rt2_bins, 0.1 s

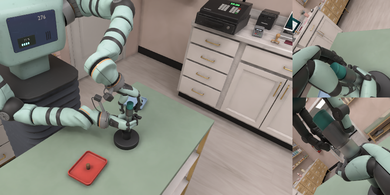R 548 86 103, 35 94 0, 94 -35 -1, 0, tips 17 51 94, 18 33 58, 4 32 56. L 535 37 159, -1 -1 -100, -48 -87 1, 34, tips 13 -16 105, 20 -63 105, 5 -63 105. Base. Camera 887 -429 664, -42 68 -61, 80 59 10

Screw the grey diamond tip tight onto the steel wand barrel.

0 128 128 128 128 128 128 255 128 128 128 128 128 128 128 128 128 128 128 129 128 127 138 146 128 128 128 128 128 128 128 128 128 128 128 128
